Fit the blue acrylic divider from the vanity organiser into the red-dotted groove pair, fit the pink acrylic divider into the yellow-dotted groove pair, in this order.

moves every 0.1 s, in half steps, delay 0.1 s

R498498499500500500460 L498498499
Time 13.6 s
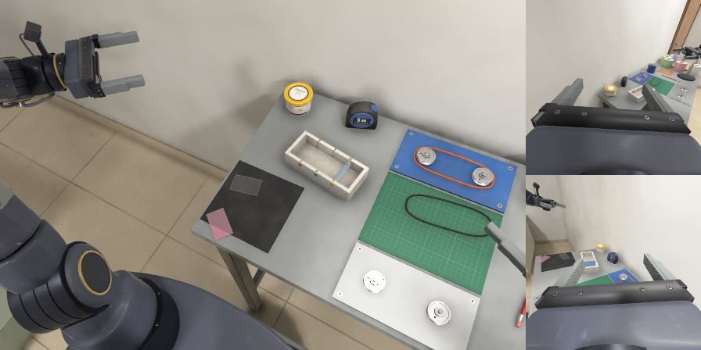C559 R583633315454507588586478547110e557578237 L433626395597507524524503403110e385569323

R488498504496504499460
R473496511492512497460
R458494519486520495460
R444494525480528494460
R436494529477530494460 L499500497
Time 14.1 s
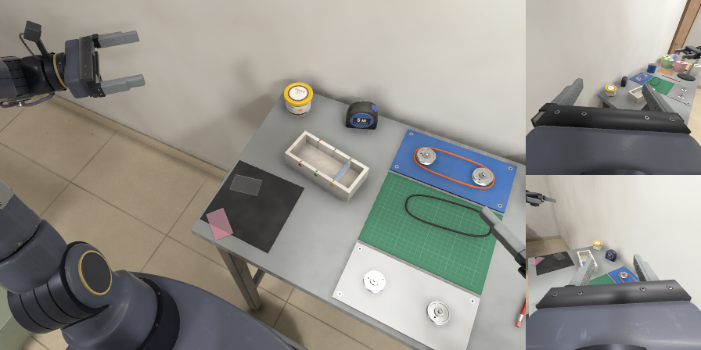C559 R577632318463515592590479539066e550573235 L433626395597507524524503403110e385569323

R435496528476532496466
R438498528476532496500
R438500528476532496500
R443504531477532499500 L498498499
R447508532478532504500
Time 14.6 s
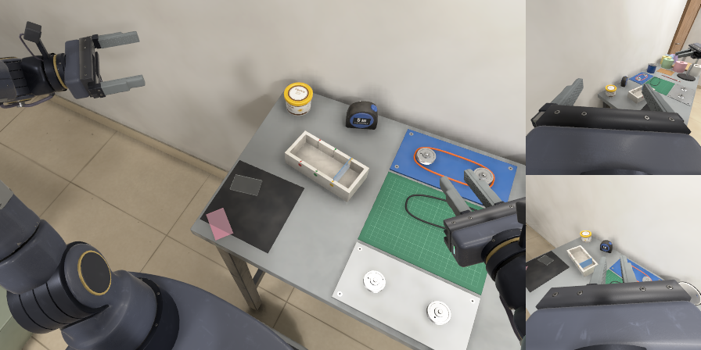C559 R560632326491535593597482516025e527562227 L433626395597507524524503403110e385569323

R451512532478532507500
R453518533478532507500
R459522532480532508500
R460526533480532511500
R462528535481532514500
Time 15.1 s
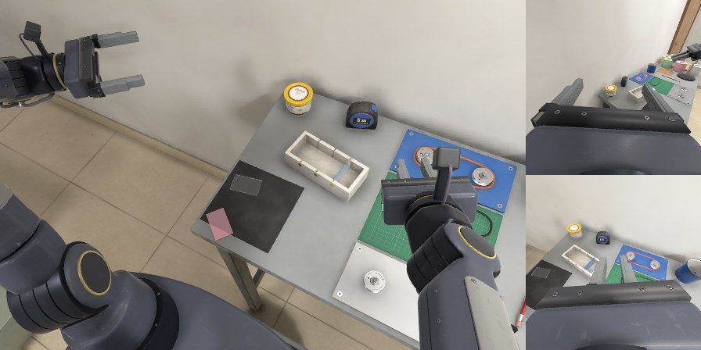C559 R548636335514552584599489491025e521562223 L432626395597507524524503403110e385569323

R465530537483532515500
R470530537484532516500
R468534536484532516500
R465536537484532516500
R465536537484532516500
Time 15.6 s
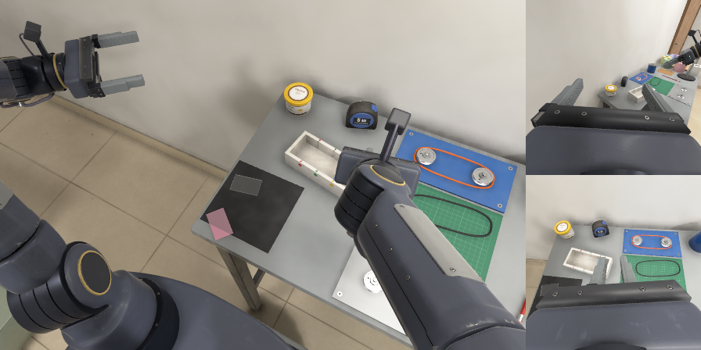C559 R539645345527568569593499464025e535564237 L432626395597507525524503403110e385569323

R460544538483532515500
R456550536480532511500
R457550531482528509500
R460546526483522508500
R474532516489514505500e501528566
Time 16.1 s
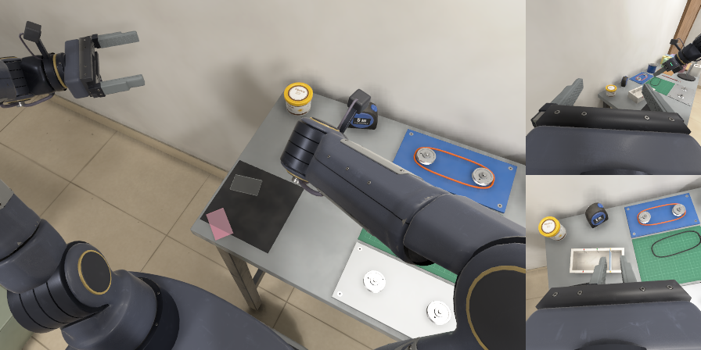C559 R529656354535580550581502441025e542572265 L432626395597507525524503403110e385569323

R489512505
R498500499500502500500
hold
R501500498
hold
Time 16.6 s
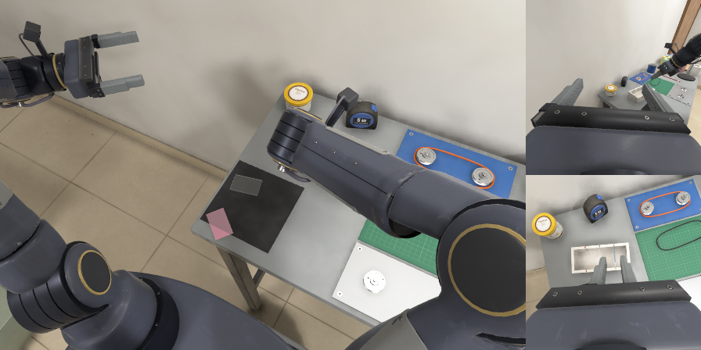C559 R525660357536583543577500436025e542575274 L432626395597507524524503403110e385569323

hold
hold
hold
R501496496
hold
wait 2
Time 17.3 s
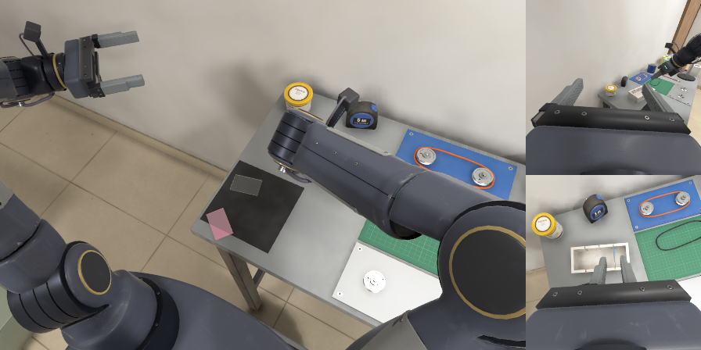C559 R525660356536583543577500436025e542575273 L432626395597507524524503403110e385569323

R503512499
R505528503
R508542506
R508550506
R507554507
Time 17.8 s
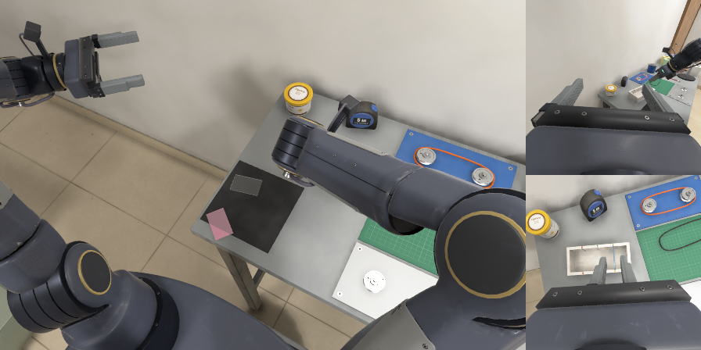C559 R527667358536583543577500436025e543577276 L432626395597507524524503403110e385569323

R507554507
R509550508
R508546506
R506534502
R503524499
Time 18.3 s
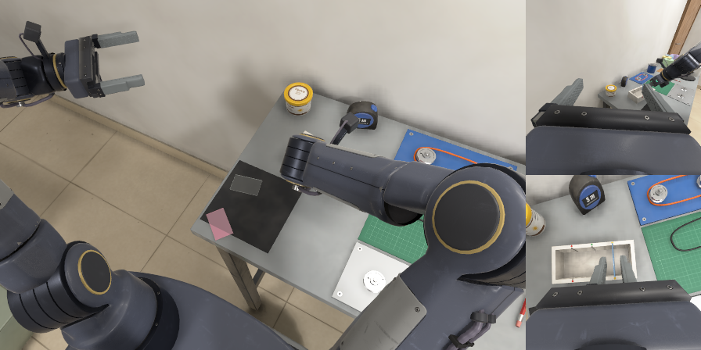C559 R528680360536583543577500436025e544583285 L432626395597507524524503403110e385569323

R499510497
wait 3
R501500498500500500476
hold
hold
R499498497
hold
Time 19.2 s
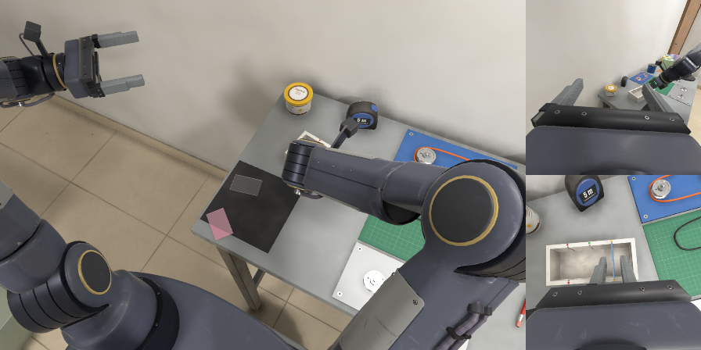C559 R529682360536583543577500436025e545585287 L432626395597507524524503403110e385569323

hold
hold
hold
R501498498
R501492498
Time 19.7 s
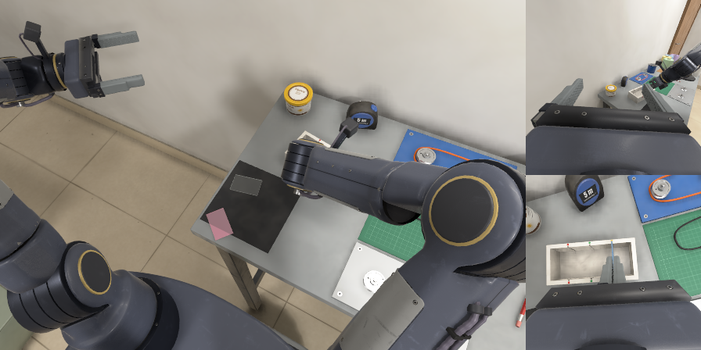C559 R528682360536583543577500436001e545584287 L432626395597507524524503403110e385569323

R501484498
R501474498
R501468498
R499462497
R498460499
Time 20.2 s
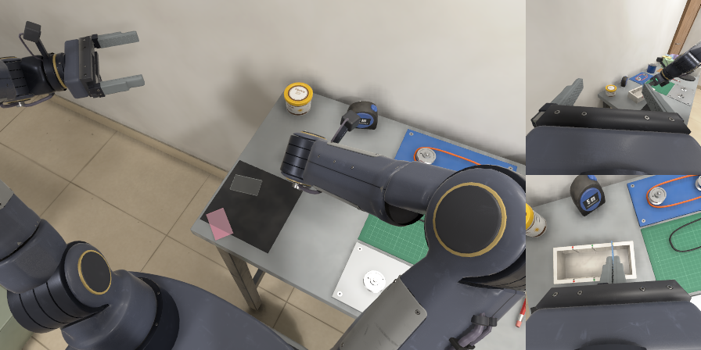C559 R529677360536583543577500436001e544582284 L432626395597507524524503403110e385569323

R485458511499500502500
R470460526498500503500
R455472537494500505500
R446486543493500507500e484524548
R444498547493500507500
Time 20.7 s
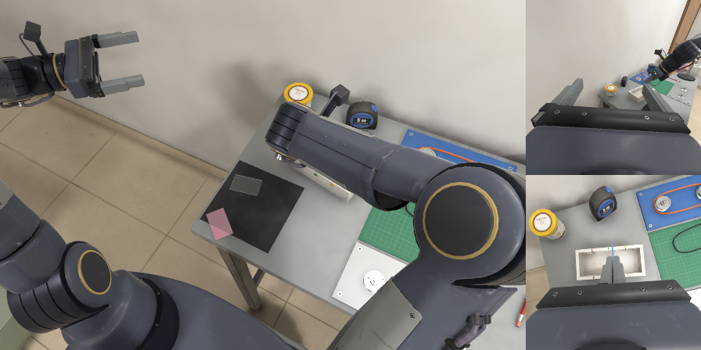C559 R521668366534585540577500436001e541581284 L432626395597507524524503403110e385569323

R449504543493500507500
R468512526
R489518509
R501518498
R502514497
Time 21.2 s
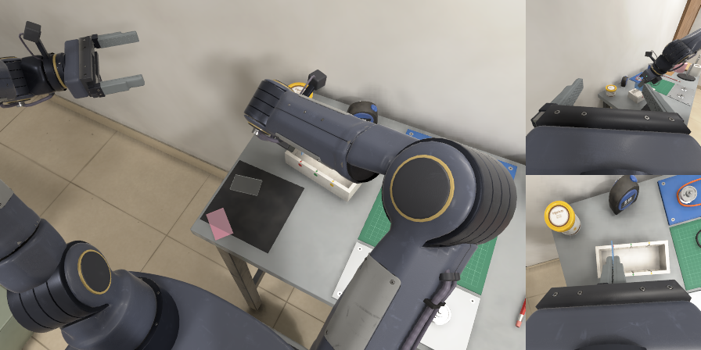C559 R513670374530588537577500436001e537587295 L432626395597507524524503403110e385569323

R501508498
R501504498
hold
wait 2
R499498497
hold
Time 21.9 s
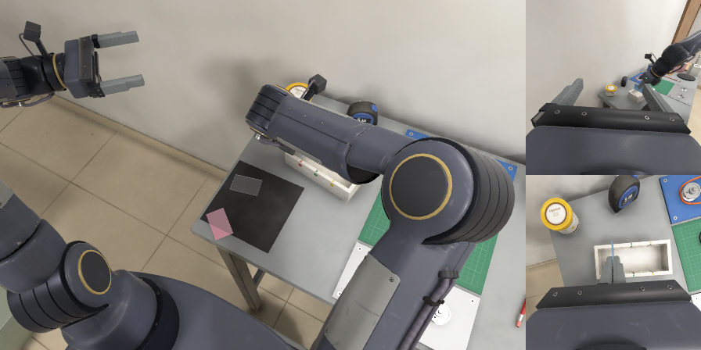C559 R513673374530588537577500436001e538588296 L432626395597507524524503403110e385569323

hold
R499500497
R499502497
R499504497
R501504498
R501504498
R501504498
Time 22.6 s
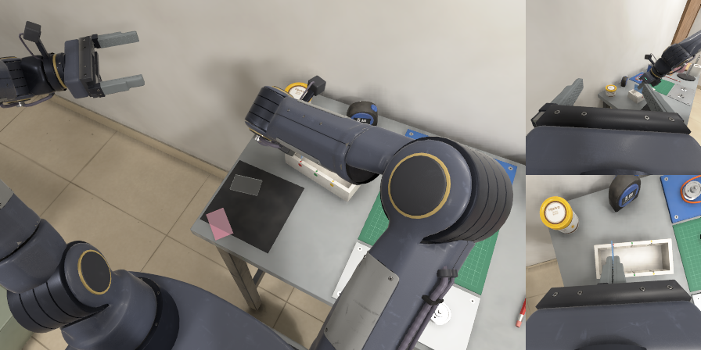C559 R512674374530588537577500436001e537588296 L432626395597507524524503403110e385569323

R501504498
hold
R501504498500500500500
R501502498502500497500
R499502497505500496500
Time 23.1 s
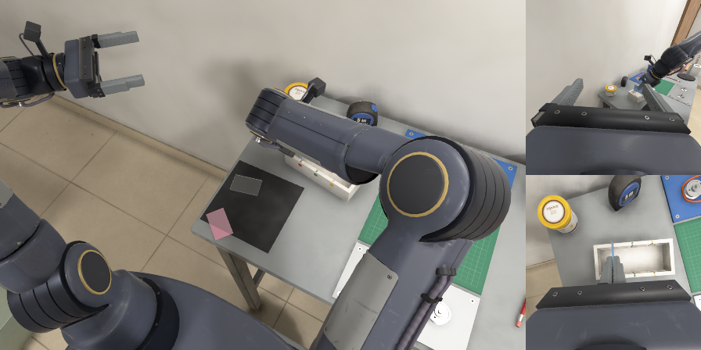C559 R513675374531588537577500436001e537588297 L432626395597507524524503403110e385569323

R498502496508500496500
R499502494508500496500
R498506496507500493500
R498510496506500495500
R499510497504500498500
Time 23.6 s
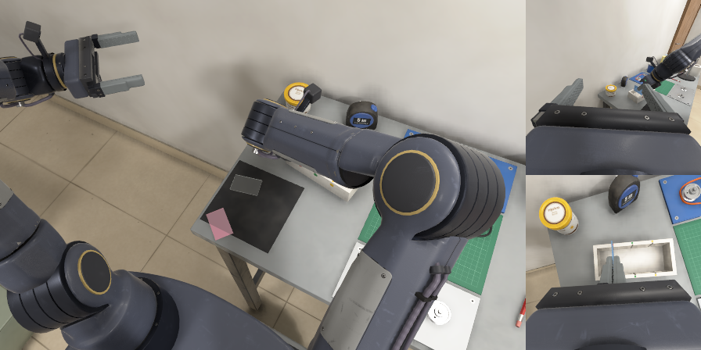C559 R512676374535584542577500436001e535587297 L432626395597507524524503403110e385569323

R499508497
R499510497
R499510497
R501510498
R501510498
